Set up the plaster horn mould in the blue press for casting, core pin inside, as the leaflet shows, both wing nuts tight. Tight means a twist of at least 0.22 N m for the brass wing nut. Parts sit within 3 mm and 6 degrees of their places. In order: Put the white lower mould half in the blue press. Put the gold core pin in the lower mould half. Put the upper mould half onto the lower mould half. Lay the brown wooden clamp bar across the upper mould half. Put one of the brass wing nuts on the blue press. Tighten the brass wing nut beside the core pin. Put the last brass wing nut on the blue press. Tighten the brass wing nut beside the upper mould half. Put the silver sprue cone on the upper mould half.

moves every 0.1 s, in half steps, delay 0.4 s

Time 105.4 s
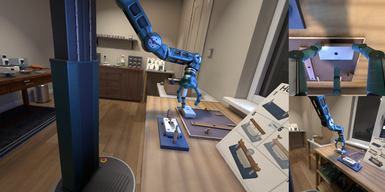C517 R564558436508600500553496585090t500447653i546527653m454527653e506483438

R500534498
R500520500
hold
hold
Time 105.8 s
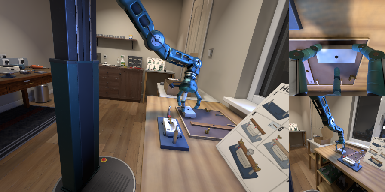C517 R564564436508600500554496584090t500447653i546527653m454527653e509481438

hold
Rt500505500i495497500m505497500
Rt500511500i490494500m509495500
Rt500503500i496498500m504498500
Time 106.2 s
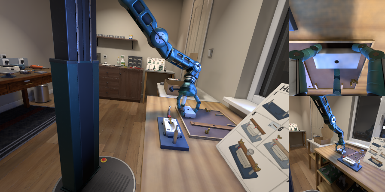C517 R564568436508600500554496584090t500447653i546527653m454527653e513477439

R500500500t500507498i490494498m509495498
Rt500513497i484491496m516491496
Rt500514498i482490496m518490496
Rt500514498i483490496m520489495
hold
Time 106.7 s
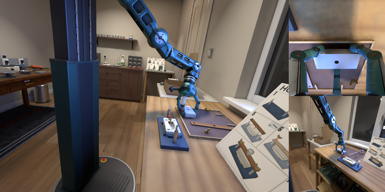C517 R564568436508600500554496584078t500453653i541524653m459524653e513477439

hold
Rt500509498i488493497m519489496
Rt500507498i490494497m517490496
R502496500t500505498i492496498m515492497
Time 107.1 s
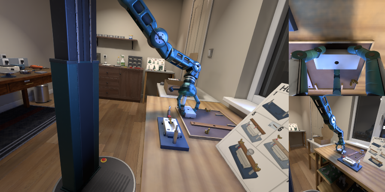C517 R564568436508600500554496584070t500458652i535520652m459523652e513478439

R504490500500502500500t500505499i493496499m514492498
R508482496502506498500
R514472493504512494500t500507499i490494498m517490497
R522468487504522488500
R533468479505532482500i491495498
R539470471507540478500t500505499i492495498m515491497
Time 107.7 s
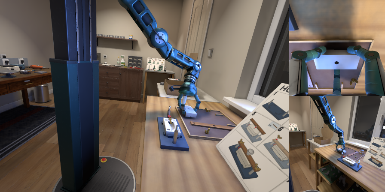C517 R565567436508600500554496584069t500459652i534520652m458524653e513477439

R539474467507546478500i493496498m514492497
R537478463507548478500t500504499i494496498
R534478457507550478500
R528480455507552480500m513492497
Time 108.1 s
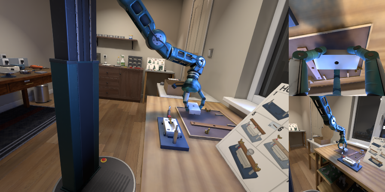C517 R571561433518598501568487572068t500460652i534520652m458524653e511480436

R522480453507552480500m514492497
R518480449507552482500
R512480448509552484500t500506499i492495498m515491497
R508482448509552486500
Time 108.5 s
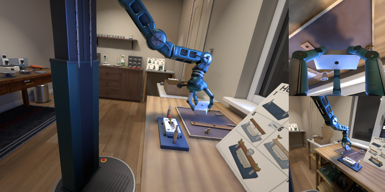C517 R578556424533594497585472544069t500459652i534520652m458524653e511480431

R504484448507552486500
R500484448508552488500t500505499
R494486448510552488500
R488486448510554490500i493496498m514492497
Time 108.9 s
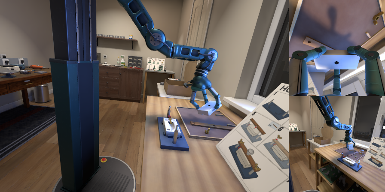C517 R582552414542590488591459507069t500460652i534520652m458524653e510481426

R482488449510554492500
R480490451512554494500
R474492453512552494500t500504499
R470492455512552496500
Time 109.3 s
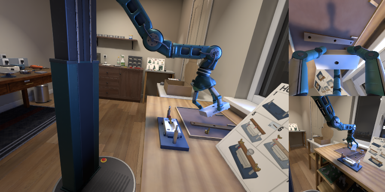C517 R582549402543587477583452471069t500460652i534520652m458524653e507483421

R466494459514554497500
R463494461514554497500
R459496465514554499500t500506499i492495498m515491497
R455498470516552499500
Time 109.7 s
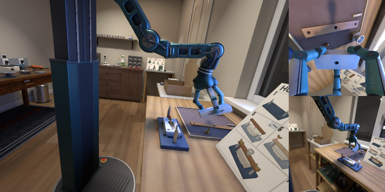C517 R577547392536588469562452438069t500459652i534520652m458524653e504484416

R455498476516552501500
R451498480518552503500
R449498484518552503500
R446498488520550505500t500505499i493496499m514492498
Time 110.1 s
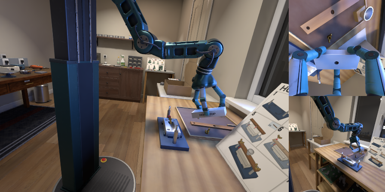C517 R569547384524591467533460414069t500460652i534520652m458524653e500486412

R444500496522550505500
R444500500522550507500t500504499i494496499
R442500506522548509500
R444500510522544509500
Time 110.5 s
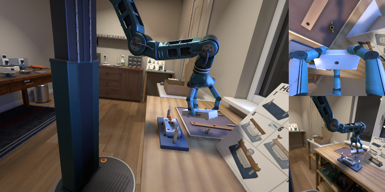C517 R558547380510596472498472404068t500460652i534520652m458524653e494489409

R448502514522538509500
R460500513518530507500
R472500511512520506500
R484500507506512504500
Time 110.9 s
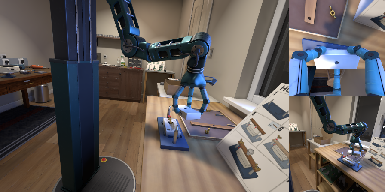C517 R548547381499599485469486406069t500460652i534520652m458524653e487492408

hold
hold
hold
R498512500500500496500
